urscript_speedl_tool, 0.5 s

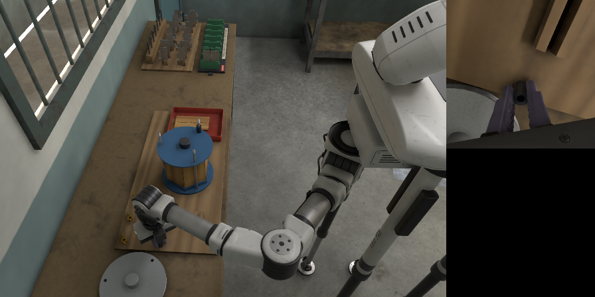R -188 977 516, 1 100 0, 87 -1 50, 16. Camera 1829, 1 73 68, 100 -1 0

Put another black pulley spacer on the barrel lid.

speedl(in_tool([0.003, 0.006, -0.077, 0.00, 0.00, 0.00]), a=5)
rq_move(255)
